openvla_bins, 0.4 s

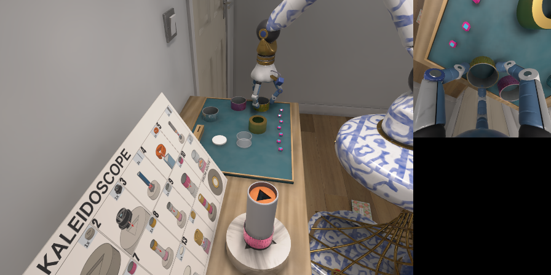R 207 -138 987, 5 79 61, -99 -4 13, 54, tips 0 -34 146, 31 18 146, -30 17 146. Base. Camera 1364, -5 -79 -61

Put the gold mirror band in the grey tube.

120 118 82 128 128 128 69 128 128 128 128 128 128 128 128 128 128 128 128
